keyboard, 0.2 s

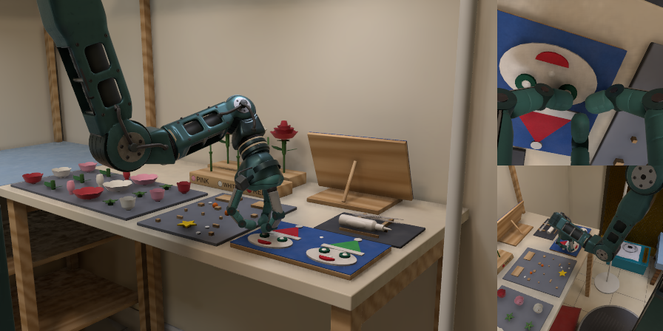R 17 359 1035, 0 100 0, -62 0 78, 15, tips 0 -17 139, 13 7 136, -13 7 136. Base. Camera 387, 0 21 98, 100 2 0

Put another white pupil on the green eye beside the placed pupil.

> a5 r18 w1 thumb 0 1 -2
